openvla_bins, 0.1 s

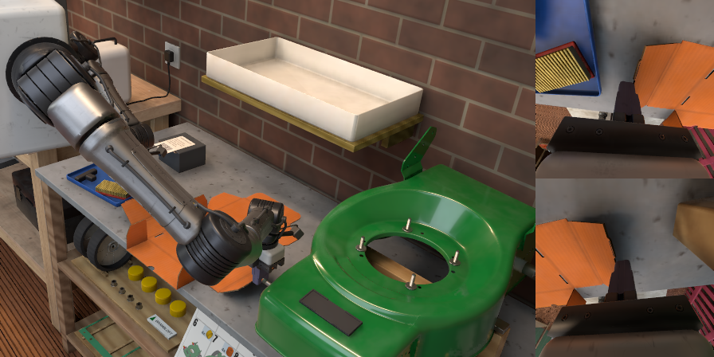R -17 235 1414, -7 87 49, 72 38 -58, 0. L -373 40 1702, -8 86 50, 72 40 -57, 0. Base. Camera 960, 8 -87 -49

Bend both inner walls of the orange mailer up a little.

131 136 129 128 128 128 0 124 133 134 128 128 128 0 128 128 128
